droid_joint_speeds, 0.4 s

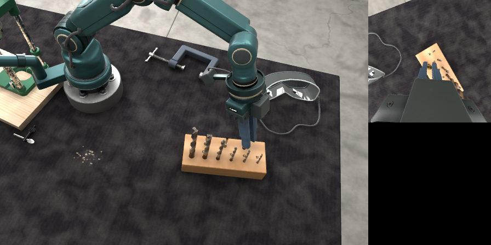R joints -43 42 73 -9 49 29, 354 240 84, 29 11 -95, 33 -94 -1, 12. Camera 546 -55 644, -45 29 -84, 49 87 4

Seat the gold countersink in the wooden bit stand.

[0.00, 0.02, 0.02, -0.01, -0.04, 0.01, 1.00]
